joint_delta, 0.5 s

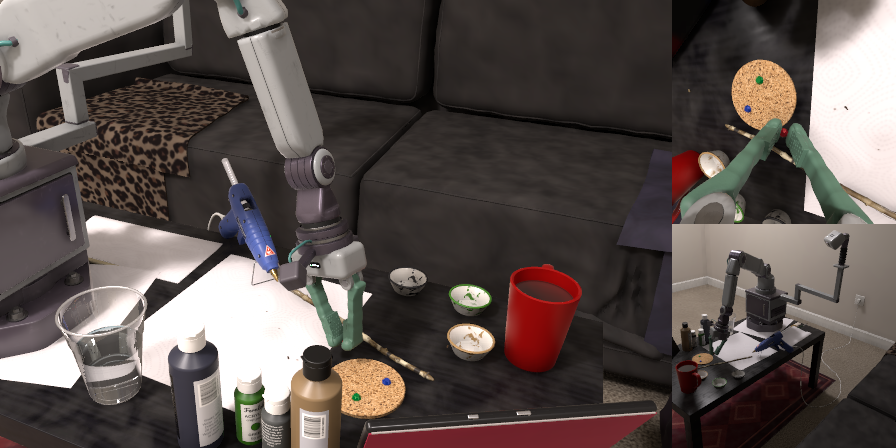R joints -16 62 99 -66 12 10, 473 95 41, 28 -12 -95, -90 30 -31, 8. Camera 678 -470 502, -33 83 -45, 92 38 3

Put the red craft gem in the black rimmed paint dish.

R399497453481583266499
